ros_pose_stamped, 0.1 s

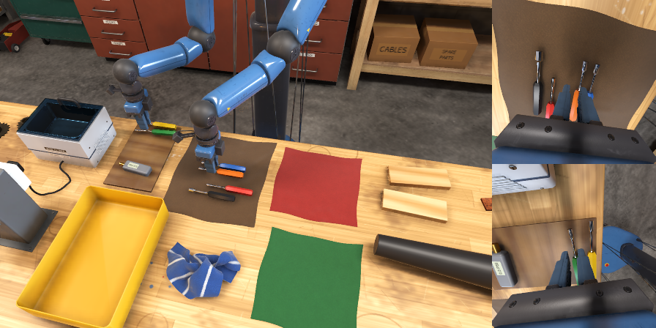R 370 -397 937, 0 0 -100, -100 -2 0, 17. L 524 -118 933, 1 0 -100, -100 10 -1, 18. Camera 1181 131 1799, -61 -13 -78, -16 99 -4
right_pose: {position: {x: 0.3702, y: -0.3973, z: 0.9372}, orientation: {x: 0.713, y: -0.701, z: 0.001, w: 0.002}}
right_gripper: {position: 0.0168}
left_pose: {position: {x: 0.5245, y: -0.1185, z: 0.9328}, orientation: {x: -0.672, y: 0.740, z: -0.004, w: 0.002}}
left_gripper: {position: 0.0178}

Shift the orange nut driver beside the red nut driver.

right_pose: {position: {x: 0.3706, y: -0.3975, z: 0.9370}, orientation: {x: 0.713, y: -0.701, z: 0.001, w: 0.002}}
left_pose: {position: {x: 0.5107, y: -0.1275, z: 0.9244}, orientation: {x: -0.672, y: 0.740, z: -0.001, w: 0.001}}
